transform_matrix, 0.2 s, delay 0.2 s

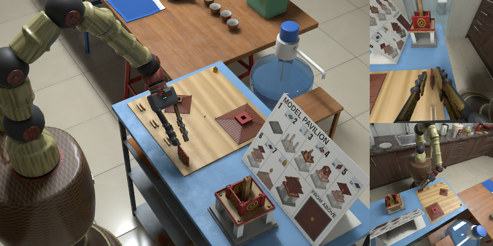R 510 -124 111, 9 -72 -68, -99 -12 -1, 26. Camera 22 -1242 1507, 28 62 -73, 91 -42 -1
matrix: 0.076 -0.993 0.092 0.510 -0.679 -0.119 -0.724 -0.124 0.730 -0.007 -0.683 0.111; gripper: 0.026

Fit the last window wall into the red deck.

matrix: 0.076 -0.993 0.092 0.511 -0.678 -0.119 -0.725 -0.135 0.731 -0.007 -0.683 0.091
